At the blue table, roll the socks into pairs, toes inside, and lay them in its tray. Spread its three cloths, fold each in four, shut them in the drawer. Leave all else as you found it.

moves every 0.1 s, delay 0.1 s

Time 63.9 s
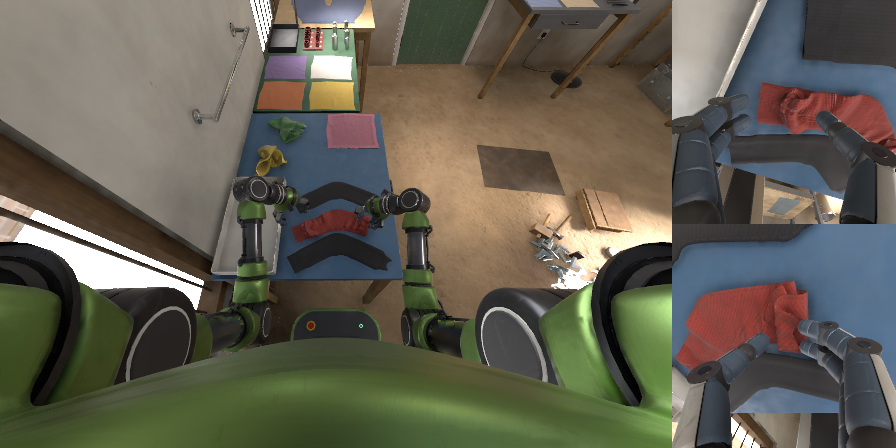C564 R527692345475596509591526468029t500477645i512522646m488523646e553657250 L460683347508600504588491547066t500542646i512459647m488459647e442656254 E500563

R506508497502498507500t500499501
R503511498502498505500
R501514499501499503500
R501516499501500502500
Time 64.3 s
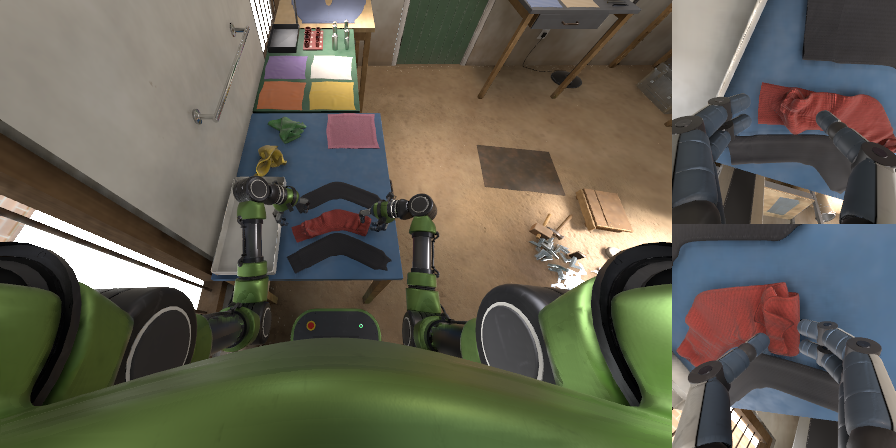C564 R529694345467594511589535471029t500476646i512522646m488522646e553657248 L459683347508600504588491547066t500542646i512459647m488459647e442656254 E500563

R500515499
R500510499
hold
hold
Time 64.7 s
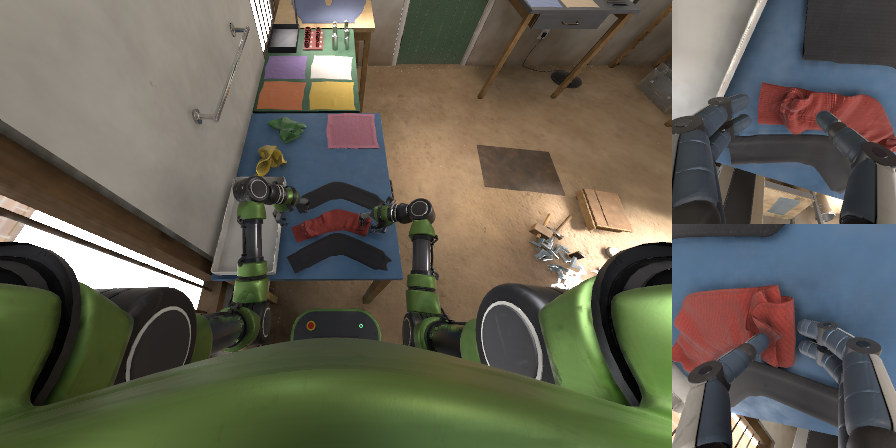C564 R529700345465593512588537471029t500476646i512522646m488522646e553657247 L460683347508600504588491547066t500542646i512459647m488459647e442656254 E500563

hold
Ri500501501
Rm500501501
Rt500503500i500499501m500498501
R499501500500500501500t500504499i500498500m500499500
R499502500500500502500t500506498i500496499m500497499
R498502500501500502500t500506498i500496499m500496499
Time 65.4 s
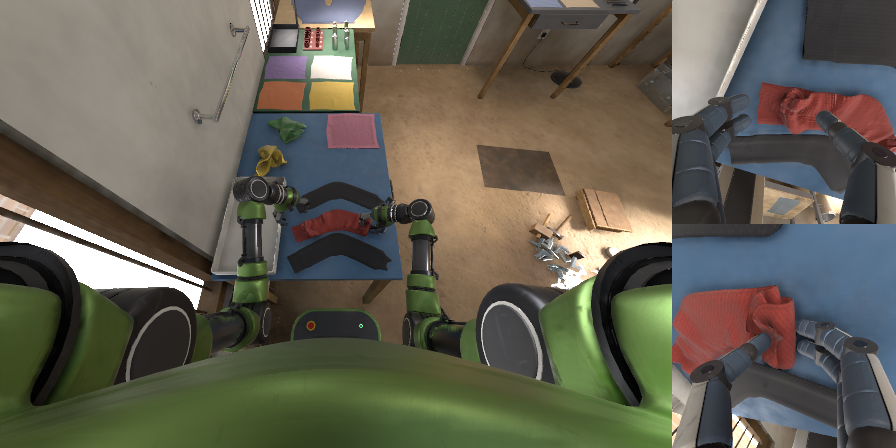C564 R529700345465593512588537471024t500479645i512520647m488520646e553657247 L459683347508600504588491547066t500542646i512459647m488459647e442656254 E500563

R498502500501500502500t500505499
hold
R498501500500500500500t500503500i500498500m500499500
R499501500500500499500i500498500m500499500
